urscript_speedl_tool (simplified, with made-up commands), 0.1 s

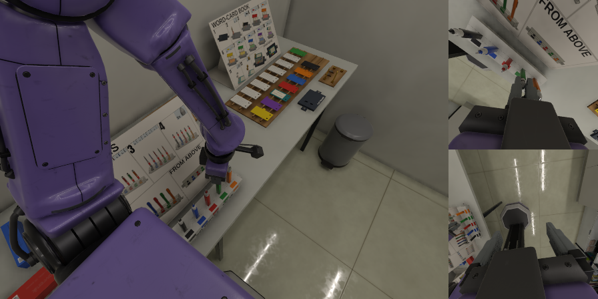R 346 254 83, 0 100 0, 81 0 -59, 94. L -20 534 292, -7 100 2, 17 -1 99, 11. Base. Head 36 54. Camera 671, 0 81 59, 100 0 0

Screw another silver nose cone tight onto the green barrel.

right: speedl(in_tool([0.000, 0.000, 0.000, 0.00, 0.00, 0.00]), a=5)
right: rq_move(0)
left: speedl(in_tool([0.000, 0.001, 0.004, 0.00, 0.00, 0.00]), a=5)
left: rq_move(255)
set_base([0.000, 0.000, 0.00])
set_head([0.00, 0.00])
